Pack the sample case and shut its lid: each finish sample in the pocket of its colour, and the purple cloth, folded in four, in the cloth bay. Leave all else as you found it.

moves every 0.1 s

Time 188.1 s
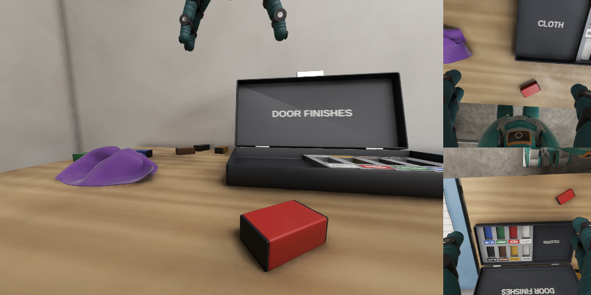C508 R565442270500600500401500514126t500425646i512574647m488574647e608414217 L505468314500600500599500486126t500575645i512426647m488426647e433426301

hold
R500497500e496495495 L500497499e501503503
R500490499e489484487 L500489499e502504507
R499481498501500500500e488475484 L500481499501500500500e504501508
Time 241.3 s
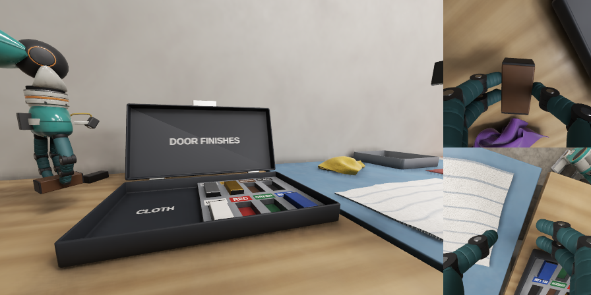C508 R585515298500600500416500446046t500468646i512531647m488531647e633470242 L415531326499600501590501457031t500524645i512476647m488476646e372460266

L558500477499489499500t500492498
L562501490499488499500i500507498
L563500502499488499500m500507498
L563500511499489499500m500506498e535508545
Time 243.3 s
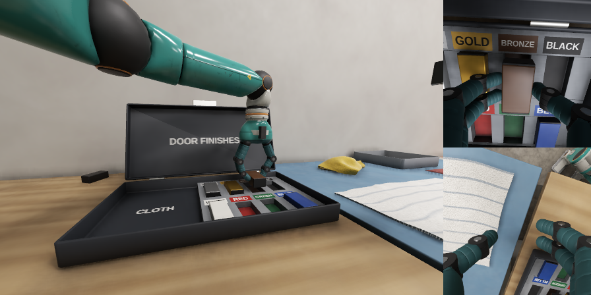C508 R585515298500600500416500446046t500468646i512531647m488531647e633470242 L524537349500600500598500521031t500525645i512476646m488476646e463474306

hold
Lt500491497
hold
L500499500
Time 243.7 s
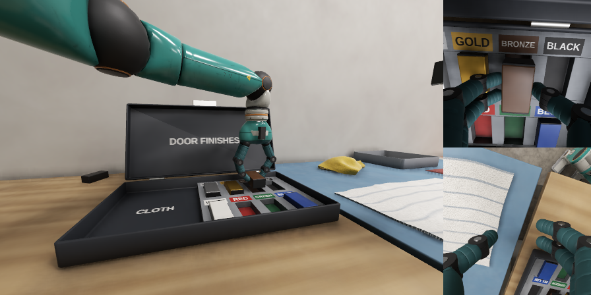C508 R585515298500600500416500446046t500468646i512531647m488531647e633470242 L524537349500600500598500521031t500524645i512476646m488476647e463474306

hold
hold
hold
R475509500500489500500 L499502501500499500500
R450518501500478500500 L499505501500498500500
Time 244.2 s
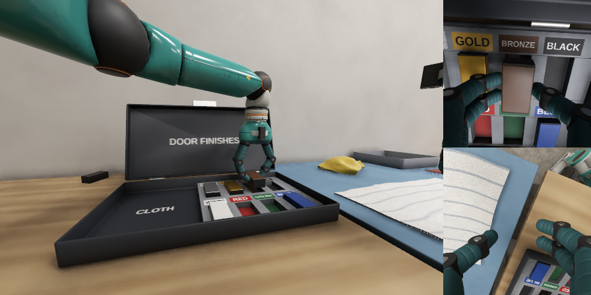C508 R578517298500600500422500437046t500468646i512531646m488531647e632471245 L524538349500600500598500522031t500524645i512476646m488475647e463474306

R438522501500473500500 L499508501
R439521501500473500500 L500509501
R439521499500473500500 L500509500
R440520498500474500500t500496500i500504500m500504500e464514541 L500509500t500494499i500505499m500506499
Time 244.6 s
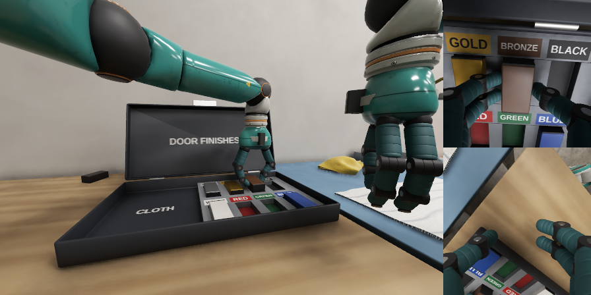C508 R552526298501600500453500412046t500468646i512531647m488531647e620481265 L524542349500600500597500523031t500524645i512476646m488475647e463476306

R440517495500474501500e462509537 L500506500t500498500i500502500m500502500
R441514492500474501500i500504500 L500503500t500501500i500499500m500499500
R444511488500475501500e459503530 Lt500502500i500498500m500497500
R448508485500477500500e458494527 Lt500503500i500496500m500496500
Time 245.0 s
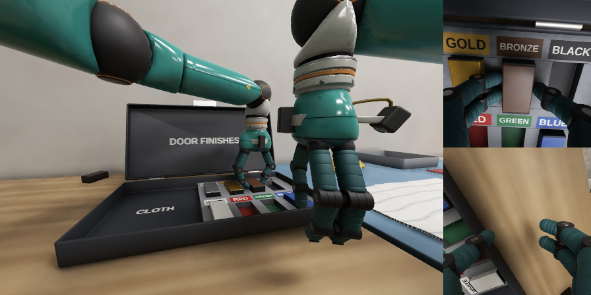C508 R527532294500600500489500401053t500464646i512535646m488534647e602485280 L524543349500600500597500523035t500527646i512474647m488475647e463477306

R449504482500477500500e457496524 L500499500t500504500i500495500m500495500
R450503479500478501500e455502520 L498495499500499500500m500495500
R451502478500478501500 L490480497500494500500t500508500i500492500m500491500
R451502478500478501500 L479467495500488499500i500494500m500494500
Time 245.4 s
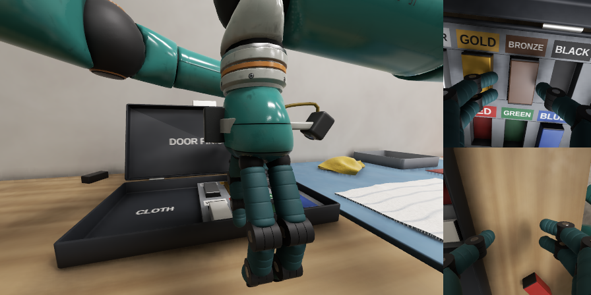C508 R506534285501600500523500403053t500464646i512535646m488534647e582484289 L521537349500600500596500529048t500533646i512468647m488467647e461475307

R451502478500478501500 L465474491500487499500
R450502478500478500500 L453489487499487500500
R450502478500478500500 L448499486499488500500
R450501478500477501500 L447501486499488500500
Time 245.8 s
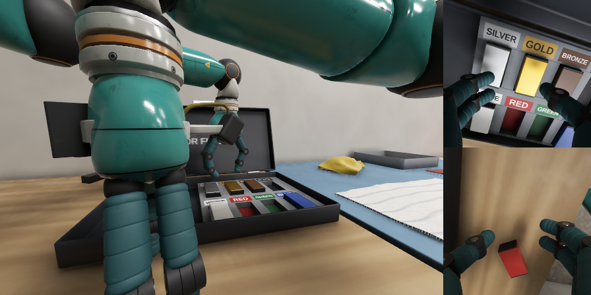C508 R484534275501600500553500415053t500464646i512535646m488535647e559484293 L501533343500600501589500546053t500536646i512465647m488465647e438469308

R451502478500478501500 L448501486499488500500
R455502479500479501500 L448501486499488500500
R472501487500487500500 L447501486499489500500
R490500496 L447501486499489500500e452492482
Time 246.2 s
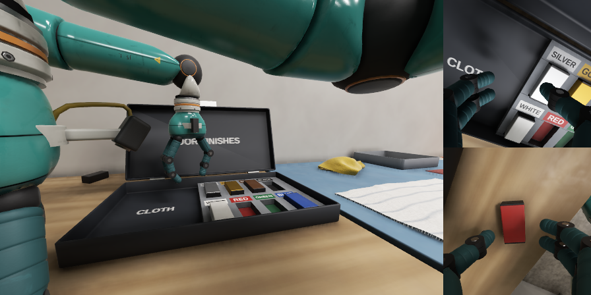C508 R469535268501600500572500431053t500464646i512535646m488535647e541483291 L479533337500600500579499561054t500536646i512465647m488465647e415468304

L449501487500488500500
R501500500500500501500 L448501487500488500500
L448500487499489501500
L447501486499488501500
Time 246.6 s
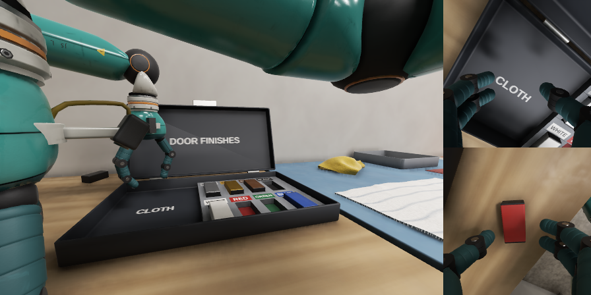C508 R469535268500600500572500431053t500464646i512535646m488535647e540483291 L456533332500600500567500574054t500536646i512465647m488465647e395465293

L448501486500488500500
L448501486500488500500
L448500487499489500500
L448501487499489500500
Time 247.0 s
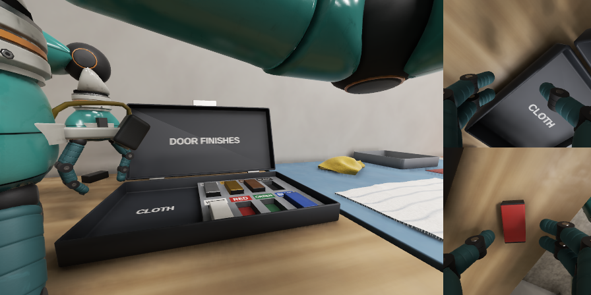C508 R469535268500600500572500431053t500464646i512535646m488535647e540483291 L433533326500600500553500585054t500536646i512465647m488465647e380462278

L447501486499489500500
L447501486500488500500
L448501486500488500500
L447501486500488501500
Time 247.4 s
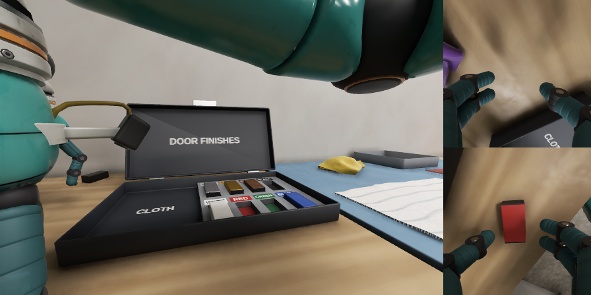C508 R469535268500600500572500431053t500464646i512535646m488535647e540483291 L411534320500600500537500593054t500536646i512465647m488465647e370459261

L447500486500489501500
L447500486500488500500
L448501486500488500500
L448501487500489500500
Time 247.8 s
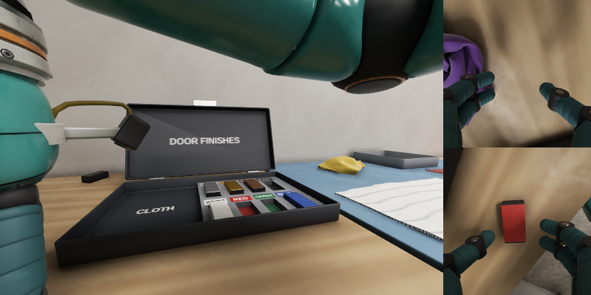C508 R469535268500600500572500431053t500464646i512535646m488535647e540483291 L388534314500600500521500598054t500536646i512465647m488465647e366454247

L447501486500488500500
L448501486500488501500e497497479
L447500486500488501500
L448500487500489500500
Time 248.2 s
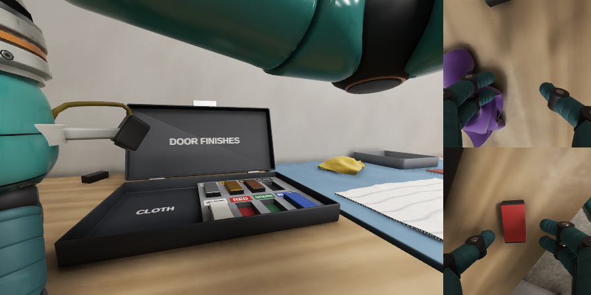C508 R469535268500600500572500431053t500464646i512535646m488535647e540483291 L365534308500600500503500600054t500536646i512465647m488465647e365452237

L447501486499489500500
L448501486500488500500
L448501486500488501500
L452500487500489501500
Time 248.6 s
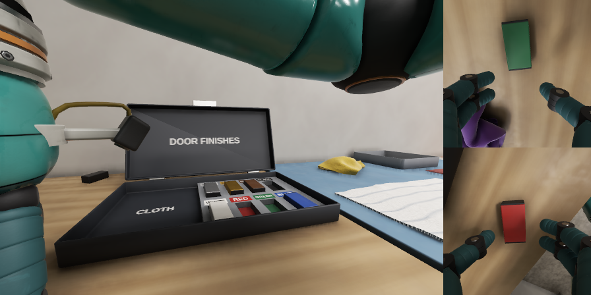C508 R469535268500600500572500431053t500464646i512535646m488535647e540483291 L343535302500600500486500599054t500536646i512465647m488465647e365451235

L469500492
L489500497
hold
hold
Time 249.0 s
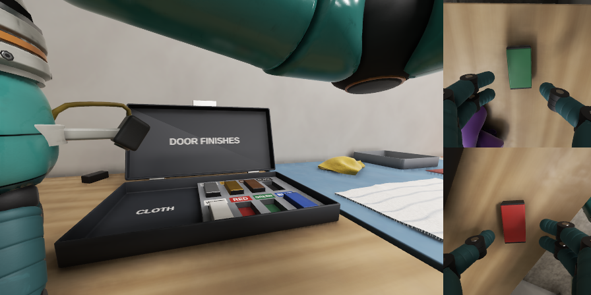C508 R469535268500600500572500431053t500464646i512535646m488535647e540483291 L338535300500600500483500598054t500536646i512465647m488465647e365451235

L500500500500499500500
R499502500t500503500i500497500m500497500 L499502500500498500500t500497500i500503500m500503500
R498512502t500506499i500496499m500496499 L495513501500494500500t500494499i500505499m500504499
R497523503t500503500i500497500m500497500 L492524502500490500500t500497500i500503500m500503500
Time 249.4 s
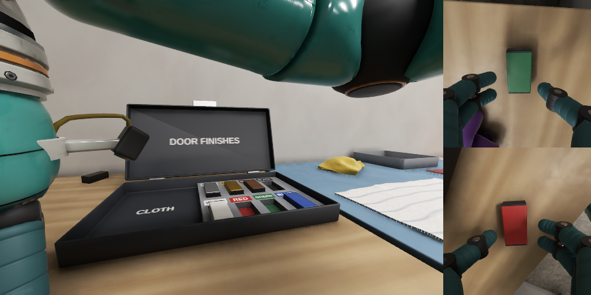C508 R469538269500600500572500431047t500468645i512532646m488532646e540484291 L337538301500600500476500597047t500532645i512468646m488468646e365452237

R498525503t500505500i500490500m500495500 L494526501t500495500i500505500m500510500
R499520501t500504500i500496500 L498520501500497500500t500496500i500504500m500504500
R500511500t500505500i500496500m500495500 L499511500t500495500i500505500m500505500
Rt500505500i500496500m500495500 Lt500495500i500505500m500504500
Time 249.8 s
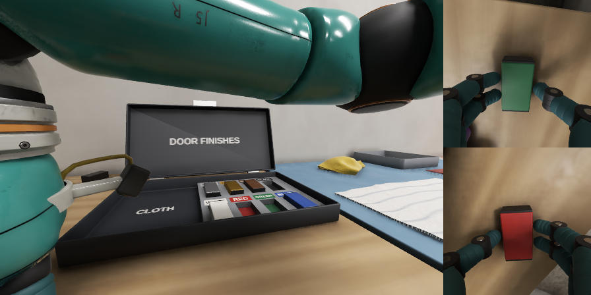C508 R468545269500600500572500431037t500473645i512527646m488527646e540489290 L335545301500600500471500596037t500528645i512473646m488474646e365454241

R500500500m500495500 Lt500496500i500505500
Rt500508498i500494499m500494499 Lt500492498i500506499m500506499
Rt500516495i500489497m500489497 Lt500484495i500511497m500512497
R500497500500499500500t500518493i500487496m500487496 L500497500500501500500t500482494i500513496m500514496
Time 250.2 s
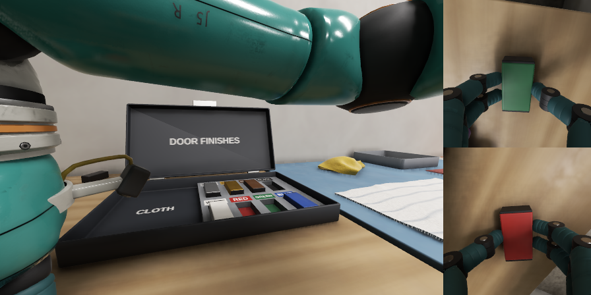C508 R468545269500600500572500431031t500476645i512524646m488524646e540489290 L335545301500600500472500596031t500524645i512476646m488476646e365454241

R501480502500492500500t500515495i500488497m500488497 L500478500500505500500t500485495i500511496m500512496
R505462505500485500500 L503459500500510500500t500486496i500511497
R517464518500479500500t500512496m500489497 L516454501500513500500t500488496i500510497m500511497e500492479
R529477531500477500500i500489497 L532463503500515500500t500489497i500509498m500510498
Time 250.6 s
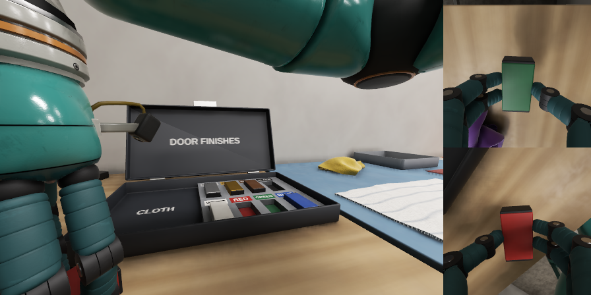C508 R473533275500600501587500450031t500476645i512524646m488524646e544482292 L340530301500600500487500599031t500524645i512476646m488476646e365451235

R537490540499478500500t500511497i500490497m500490497 L548479506500515500500i500508498m500509498
R540497543499478500500t500510497 L559493507499515500500t500490497
R540500543500479500500i500491498m500491498 L562500507499514500500i500507498
R539500544500479500500t500510497 L563500508500514499500t500491498m500508498
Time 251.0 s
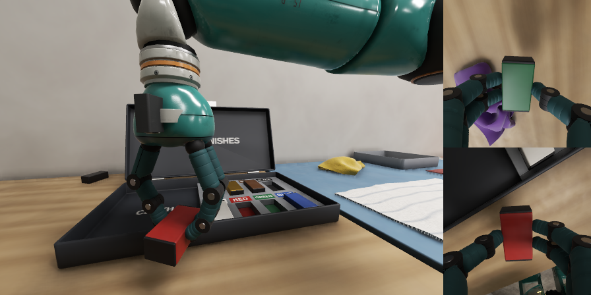C508 R490531293500600500598500479031t500476645i512524646m488524646e562480293 L364526304499600500509500600031t500524645i512476646m488476647e366449231

R540500544500479500500m500492498 L563500508500514499500
R540500544501479500500 L563500507500514499500e499506514
R540500544501479500500 L563500507500514499500t500492497i500506499m500507498e500508520
R539501542500480500500t500509498i500492498 L564500507500514499500
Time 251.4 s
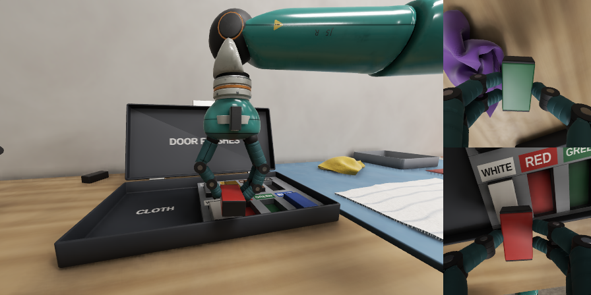C508 R507531312500600500599500510031t500476645i512524646m488524646e577479291 L392526307500600500530500596032t500525645i512476646m488476647e366451237

R531510533500485500500 L563501507499513500500t500493498i500505499
R521518523501490500500m500493498 L558500507500512500500i500506499
R511514512i500493498 L536500504500508499500t500491498
R503504504t500508497 L512500501
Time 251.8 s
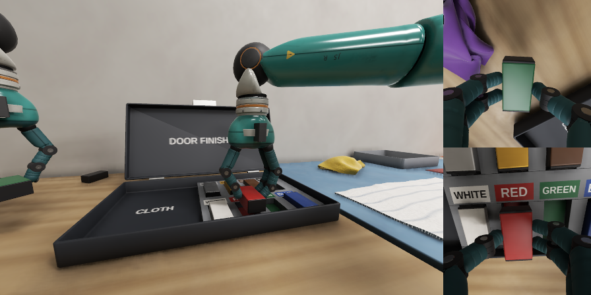C508 R515536320500600500597500522031t500476645i512524646m488524646e583482289 L411526309499600500543500590032t500525645i512476647m488476646e367454250

Rt500508498m500494499
Rt500507498i500494499 Lt500492497
Rt500508498 Lt500493498
Li500505498m500506498
R499502500t500507498i500494498
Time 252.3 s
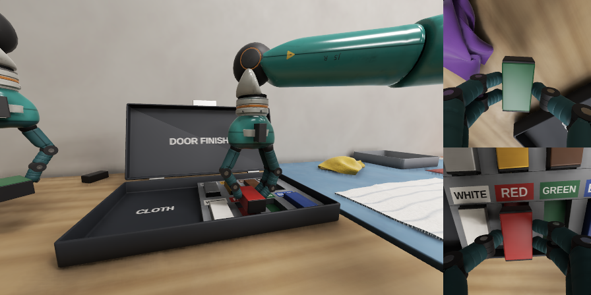C508 R515536320500600500597500522032t500476645i512524647m488524647e583482289 L411526309500600500543500590032t500525645i512476647m488476646e367454250

R499505500
R500508500m500495498 Lt500492498i500506499m500507499
R500508501t500506498 Lt500490497i500507498m500508498
R500509501t500507498 L514499502500504500500
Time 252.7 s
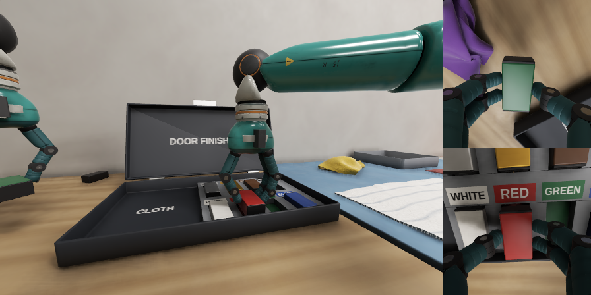C508 R514539321500600500597500522032t500475645i512524646m488524646e583483289 L411526309500600500543500590032t500525645i512476646m488476647e367454250

R500510500t500508498m500494499 L540499504500509500500
R500509500t500504499i500497499m500497499 L559500506500513500500
R500505500t500501500i500500501m500500501 L563500508500514500500e523508551
R500502500t500498500i500502500m500502500 L563500507500514500500e528509552
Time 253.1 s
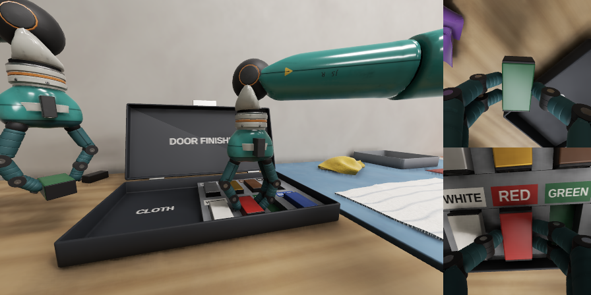C508 R514543321500600500597500522033t500475646i512525646m488525646e582485289 L432526312500600500557500582031t500525645i512476646m488476646e373458266

Rt500497500i500503500m500503500 L563499507500514500500e534509552
R500500500t500496500i500504500m500504500 L563501506500514500500e540509550
R500497500t500495500i500506500m500506500 L563500507500514500500
R506487500500506500500i500504500m500504500 L563500507500514499500
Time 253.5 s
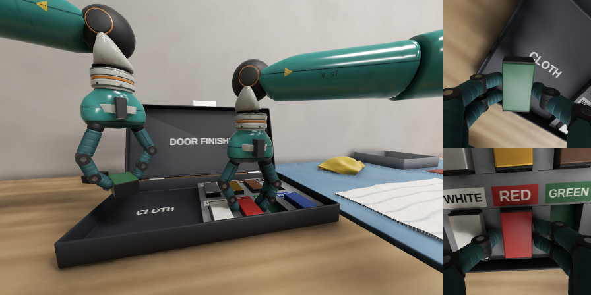C508 R514542320500600500597500522041t500470646i512529647m488529647e582485289 L459527314499600500573501568031t500525645i512476646m488476646e390462288

R515472501500517500500m500502500 L563500507500513499500t500491498i500506499
R529470503500525500500 L563500506501513500500
R547483504500527500500 L563500506501514500500e556502527
R559495505499527500500 L563500507500514499500m500507498
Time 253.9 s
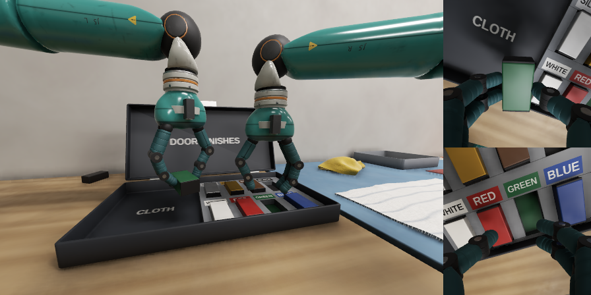C508 R527533322500600501600500491045t500468646i512531647m488531647e592480286 L486527317499600500586500552031t500525646i512476647m488476646e414465303

R563499505499526500500 L563500507500514500500t500492497
R563500505500526500500 L563499507500514500500t500493498i500505499m500506499
R563500505500526500500 L562499507501514499500
R561498503500527500500 L558504506501513499500
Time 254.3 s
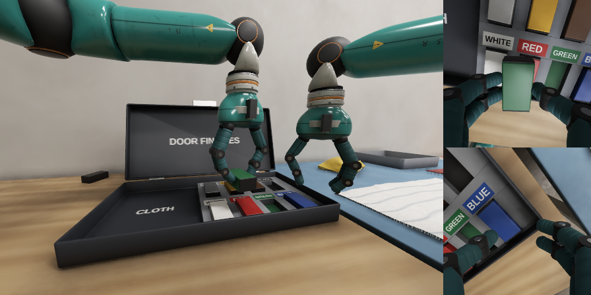C508 R553532324499600500588501453046t500468646i512531647m488531647e610479275 L513526320499600499594501533032t500525645i512476647m488476647e440467308

R559495498500528499500 L551510505501511499500
R552491488500528499500 L536518504501507500500
R544485478500528500500 L519526503
R534479469500528500500 L506525501
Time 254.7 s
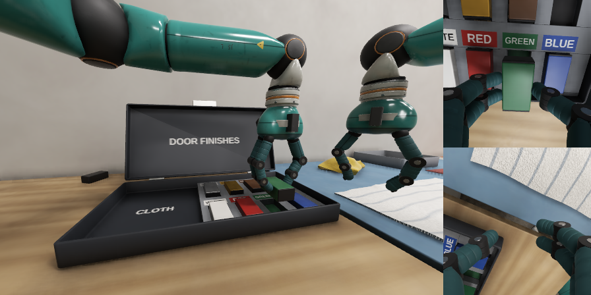C508 R576528320500600501561501421046t500468646i512531647m488531647e623475261 L530534322499600500598501522032t500525645i512476647m488476647e457471307

R524475462499526500500 L501513500500500499500
R516474458499523500500
R513473456499523500500
R509479466499518500500 Lt500494498
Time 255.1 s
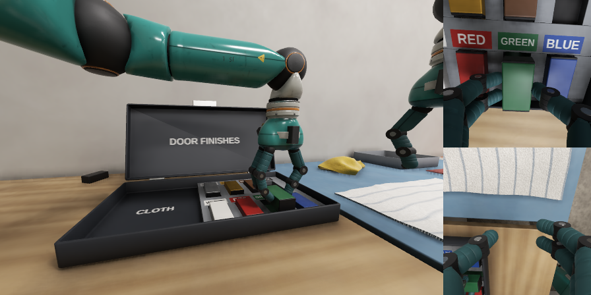C508 R585517302500600501528501404046t500468646i512531647m488531647e632466244 L530537322500600500598500522032t500525645i512476647m488476647e457473307

R504490484
hold
R500500500 Lt500493498m500506498
R500500500
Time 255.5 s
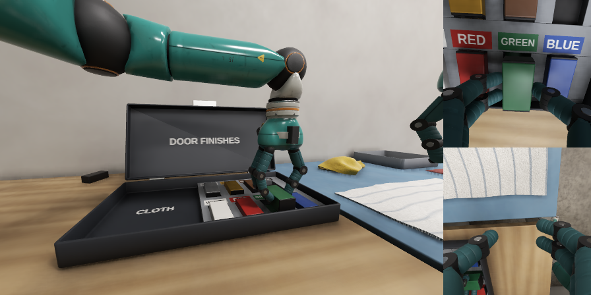C508 R586515298500600500522500402046t500468646i512531647m488531647e634464240 L530537322500600500598500522032t500525645i512476647m488476647e457473307

L499501500t500492498
L498504501500501500500m500507498
L497507502i500506499
L499508501
